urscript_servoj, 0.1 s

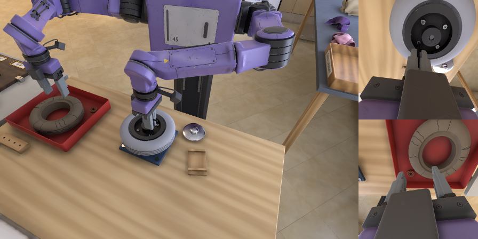R joints 126 86 58 112 -49 -113 62, 430 -420 171, 0 0 -100, 0 -100 0, 56. L joints 98 7 81 83 -50 -100 4, 478 -58 142, 0 0 -100, -98 20 0, 8. Torso joints 713. Base. Camera 888 120 637, -67 -13 -73, -21 98 2
servoj([2.1930, 1.5088, 1.0198, 1.9528, -0.8611, -1.9804, 1.0848]) # right
rq_move(102) # right
servoj([1.7147, 0.1280, 1.4132, 1.4446, -0.8753, -1.7470, 0.0655]) # left
rq_move(233) # left
set_torso([0.713])
set_base([0.000, 0.000, 0.0000])

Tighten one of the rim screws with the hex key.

servoj([2.1940, 1.5093, 1.0205, 1.9531, -0.8594, -1.9829, 1.0861]) # right
servoj([1.6638, 0.1325, 1.4724, 1.4385, -0.9046, -1.8082, -0.2715]) # left
rq_move(255) # left
set_base([0.000, 0.000, -0.0005])
